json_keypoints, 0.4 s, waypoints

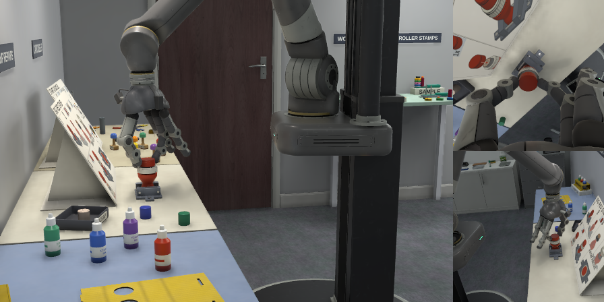R 489 192 98, -2 -1 -100, -69 -72 2, 35, tips 0 -31 176, 30 106 172, 0 27 178, -30 104 173. Camera 297 1642 399, 0 -98 -20, -100 0 -1
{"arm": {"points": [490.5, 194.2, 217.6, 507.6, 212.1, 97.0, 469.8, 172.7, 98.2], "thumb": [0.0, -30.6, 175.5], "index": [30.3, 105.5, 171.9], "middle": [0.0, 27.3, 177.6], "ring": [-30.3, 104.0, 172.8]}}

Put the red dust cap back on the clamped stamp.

{"arm": {"points": [490.6, 194.6, 221.7, 510.0, 215.3, 101.1, 467.7, 170.3, 102.4], "thumb": [0.0, -35.2, 175.5], "index": [30.3, 107.0, 171.6], "middle": [0.0, 31.6, 177.9], "ring": [-30.3, 105.0, 172.8]}}
